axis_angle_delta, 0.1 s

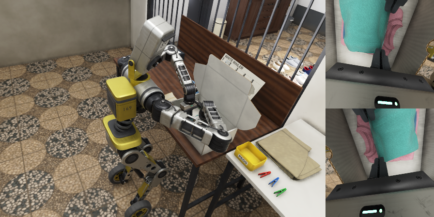R 347 -202 847, 8 16 -98, 100 3 8, 2. L 343 -96 846, 8 -15 -98, -100 -3 -8, 3. Base. Camera -396 -924 1824, 41 64 -64, 87 -48 8

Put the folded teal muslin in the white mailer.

right position: -0.8 -0.1 -1.0; rotation: -0.01 1.00 0.00 2.5; gripper: 0.2
left position: -0.9 0.0 -0.9; rotation: 0.04 1.00 0.00 2.1; gripper: 0.2
base: 0.0 0.0 0.0
